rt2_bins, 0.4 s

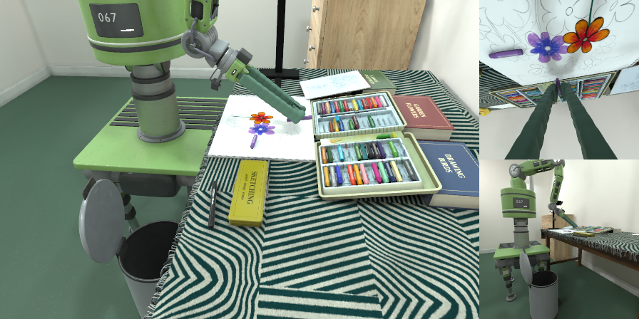R 322 524 767, 6 80 -59, -100 8 0, 7. Camera 1132 487 1189, -80 -12 -59, -13 99 -3

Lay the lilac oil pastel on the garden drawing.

0 105 68 128 143 127 133 255
